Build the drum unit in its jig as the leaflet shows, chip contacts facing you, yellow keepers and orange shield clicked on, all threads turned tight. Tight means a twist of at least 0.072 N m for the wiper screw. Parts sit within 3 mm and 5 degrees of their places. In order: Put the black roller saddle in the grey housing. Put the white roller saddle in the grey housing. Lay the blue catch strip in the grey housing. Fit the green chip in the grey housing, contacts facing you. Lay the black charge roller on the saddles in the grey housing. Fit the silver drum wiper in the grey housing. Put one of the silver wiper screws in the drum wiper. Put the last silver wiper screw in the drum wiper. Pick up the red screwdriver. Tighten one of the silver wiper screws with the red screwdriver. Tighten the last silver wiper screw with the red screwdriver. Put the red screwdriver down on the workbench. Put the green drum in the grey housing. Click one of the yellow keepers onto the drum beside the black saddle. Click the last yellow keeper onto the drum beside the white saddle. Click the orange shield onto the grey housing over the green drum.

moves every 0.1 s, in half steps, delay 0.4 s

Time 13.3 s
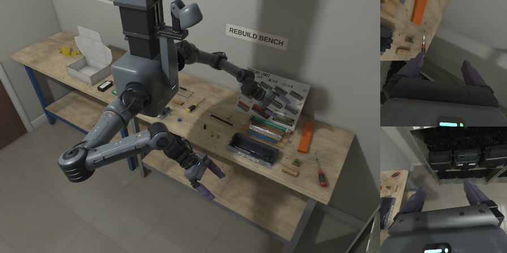C543 R526731411570564468459500409094e408694409 L622753557583548471544412482094e544731655

L466468552567544482500e475428536
L468476552559538486500e472438528
L470482553552532490500e470448528
L470486551545526492500
L474492546538522494500
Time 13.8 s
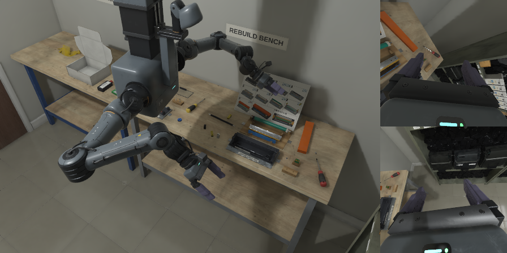C543 R526731412570564468459500409094e408694409 L616737565577550460495442419094e541712666

L479494537530516497500
L484494528523512499500
L489496520515508499500
L494500511
L499502504502500501500
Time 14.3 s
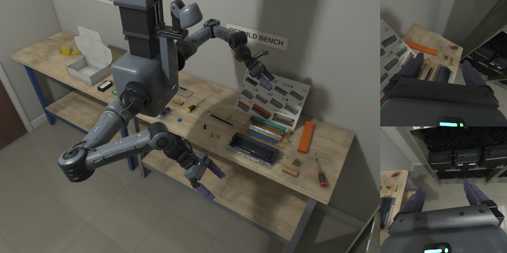C543 R526731412570564468459500409094e408694409 L607732581571561465463491408094e532696674

hold
hold
hold
L503536503499498502460
L508574509501494504460
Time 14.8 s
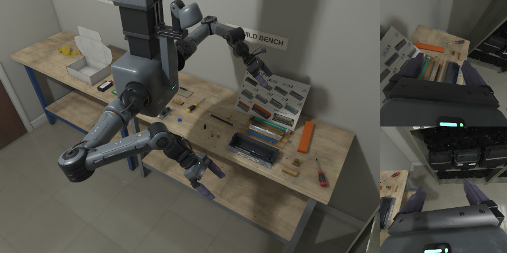C543 R526731411570564468458500409094e408694409 L605731584570564468458500409094e530695675

L504592512503492505460
L501598515503492505500
L488600517500492506500
L473598518500492506500
L461594521501492504500
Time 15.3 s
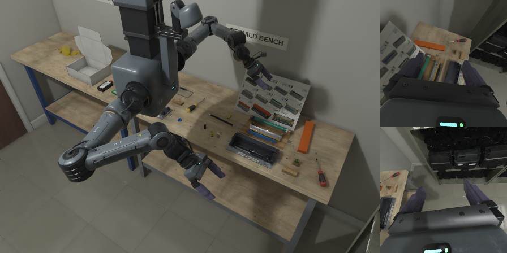C543 R526731411570564468458500409094e408694409 L606742585569566471461500408094e530696675

L453590520501492504500
L442584521501494504460
L434576520501494504466
L426568520501494503500
L421564516501496503500
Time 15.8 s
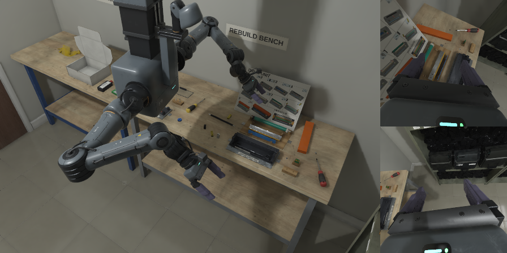C543 R526731411570564468459500409094e408694409 L600769591568570477469499405073e528695676

L418562517501496503500
L418560517499494502500
L419556515499494502500
L418554513501494503500
L414550511
